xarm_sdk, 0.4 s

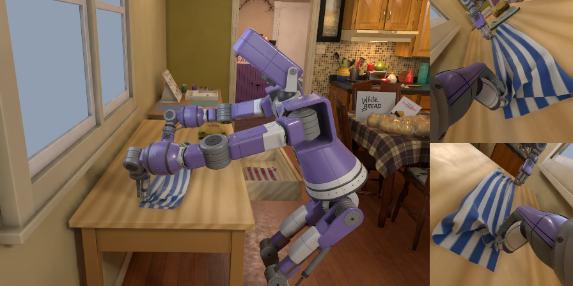R 598 -324 822, 0 0 -100, 16 99 0, 13, tips 15 33 124, 21 61 125, 4 61 125, -13 61 122. L 641 98 823, 0 0 -100, -4 100 0, 15, tips 15 -32 124, 21 -62 125, 4 -62 125, -13 -62 122. Base. Camera 387 1363 1450, -1 -95 -30, -100 0 2
right.set_servo_cartesian([598.1, -324.4, 822.4, 180.0, 0.2, 170.8])
right.set_gripper_position(116)
right.move_thumb(14.8, 32.9, 124.0)
right.move_index(20.8, 61.2, 125.3)
right.move_middle(3.8, 60.9, 125.3)
right.move_ring(-12.6, 60.8, 121.8)
left.set_servo_cartesian([640.7, 98.0, 823.4, -179.9, 0.1, -177.6])
left.set_gripper_position(132)
left.move_thumb(14.9, -31.8, 124.4)
left.move_index(20.7, -61.8, 125.2)
left.move_middle(3.7, -61.6, 125.2)
left.move_ring(-12.5, -62.2, 121.5)
base.move(0.0, 0.0, 0.0)

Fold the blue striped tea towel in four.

right.set_servo_cartesian([597.0, -334.8, 822.7, 180.0, 0.2, 170.9])
right.set_gripper_position(251)
right.move_thumb(14.9, 22.9, 124.4)
right.move_index(20.9, 70.9, 125.3)
right.move_middle(3.8, 70.4, 125.2)
right.move_ring(-12.6, 70.8, 121.8)
left.set_servo_cartesian([639.2, 108.9, 823.7, -179.9, 0.1, -177.7])
left.set_gripper_position(249)
left.move_thumb(14.8, -23.5, 124.5)
left.move_index(20.7, -70.5, 125.2)
left.move_middle(3.7, -70.3, 125.0)
left.move_ring(-12.6, -70.7, 121.6)
base.move(-0.2, 0.0, 0.0)
